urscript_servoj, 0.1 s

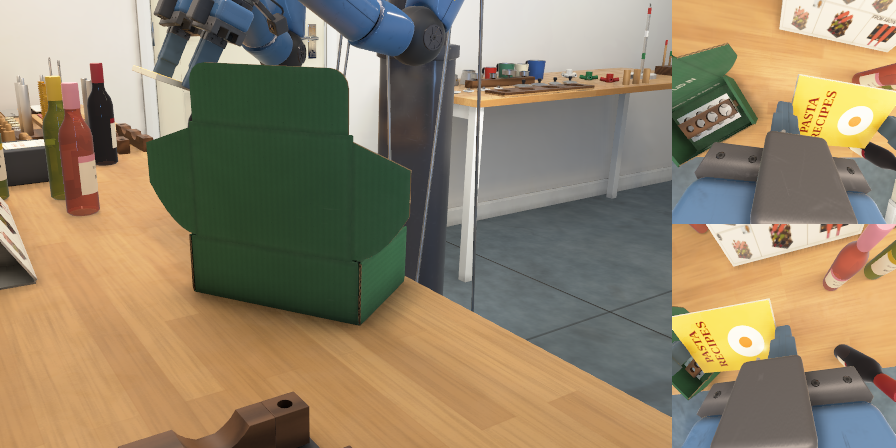R joints -7 0 133 -16 -109 33, 465 -225 262, 40 -21 -89, -55 -83 -5, 0. L joints -30 24 99 6 -96 -3, 560 -87 260, 33 -31 -89, -59 -80 6, 0. Torso joints 771. Base. Camera 1372 553 371, -85 -43 -30, -45 89 0
servoj([-0.1181, -0.0020, 2.3187, -0.2736, -1.9026, 0.5711]) # right
rq_move(255) # right
servoj([-0.5292, 0.4172, 1.7266, 0.1014, -1.6779, -0.0598]) # left
rq_move(255) # left
set_torso([0.771])
set_base([0.000, 0.000, 0.0000])

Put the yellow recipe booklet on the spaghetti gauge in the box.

servoj([-0.1056, -0.0081, 2.3268, -0.2580, -1.8970, 0.5645]) # right
rq_move(254) # right
servoj([-0.5392, 0.4172, 1.7293, 0.1007, -1.6813, -0.0545]) # left
rq_move(253) # left
set_base([0.004, 0.006, 0.0230])
